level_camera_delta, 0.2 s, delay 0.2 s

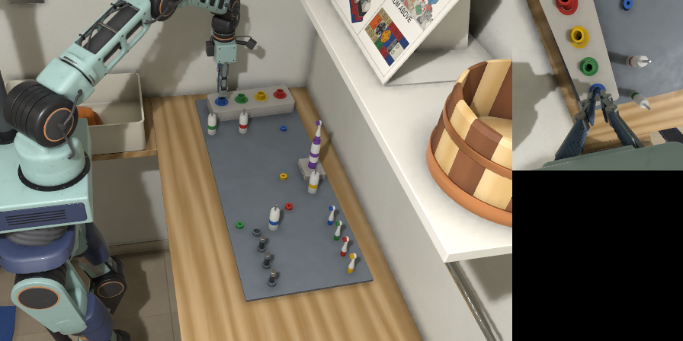R -39 1033 1439, 0 100 -1, 23 0 -97, 13. Base. Camera 1132, 4 69 72, 100 -6 0

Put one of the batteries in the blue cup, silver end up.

R500510500500500500496 B500500500
